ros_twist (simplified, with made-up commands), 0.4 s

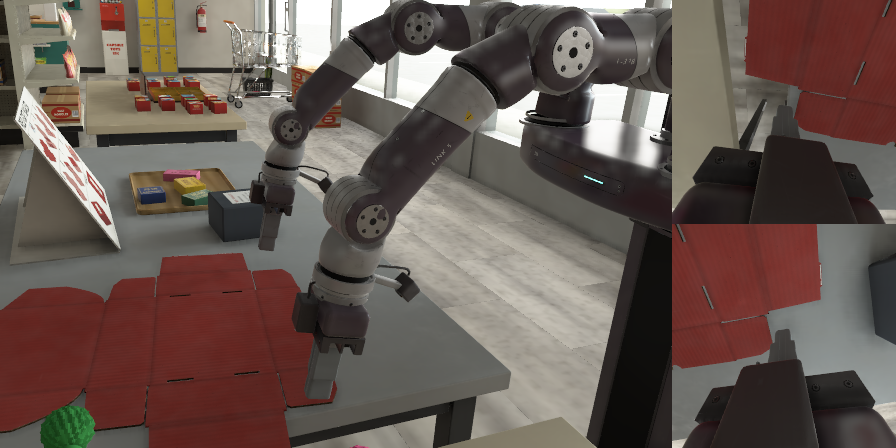R 620 -199 46, 17 0 -99, 0 -100 0, 0. L 621 253 44, 17 0 -99, 0 -100 0, 0. Base. Camera 762 841 472, -24 -91 -34, -97 24 4

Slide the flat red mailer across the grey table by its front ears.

right_twist: {linear: {x: 0.006, y: 0.026, z: -0.067}, angular: {x: -0.02, y: -0.02, z: -0.02}}
right_gripper: {position: 0.000}
left_twist: {linear: {x: 0.004, y: -0.018, z: -0.067}, angular: {x: 0.00, y: 0.01, z: -0.02}}
left_gripper: {position: 0.000}
cmd_vel: {linear: {x: 0.000, y: 0.000}, angular: {z: 0.000}}
